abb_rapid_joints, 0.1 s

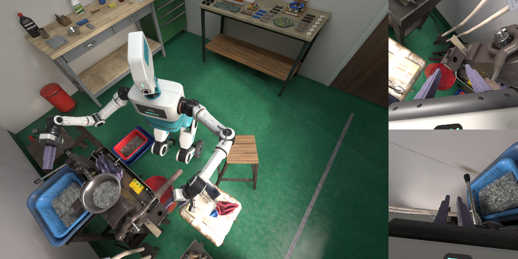R joints 50 41 3 96 62 -74 68, 650 -360 348, 90 36 -27, -17 -27 -95, 20. L joints 105 60 -99 77 -62 65 43, 605 310 175, 37 -47 -80, 37 -72 59, 70. Torso joints 199. Base. Camera 673 532 1175, -47 -22 -85, -32 95 -7
T_ROB_R: MoveAbsJ [49.5,41.1,3.5,96.1,62.5,-73.6,68.4], vmax, fine, tool0;
T_ROB_R: g_MoveTo 20.2;
T_ROB_L: MoveAbsJ [104.7,60.1,-98.8,77.5,-61.9,65.2,42.7], vmax, fine, tool0;
T_ROB_L: g_MoveTo 70.4;
Set_torso [199.2];
Set_base [0.0,0.0,0.0];

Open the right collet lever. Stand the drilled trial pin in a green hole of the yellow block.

T_ROB_R: MoveAbsJ [47.5,37.5,-0.9,107.4,49.9,-75.9,86.9], vmax, fine, tool0;
T_ROB_L: MoveAbsJ [107.3,62.6,-95.7,77.8,-59.9,71.6,34.1], vmax, fine, tool0;
Set_base [0.2,-0.1,0.0];
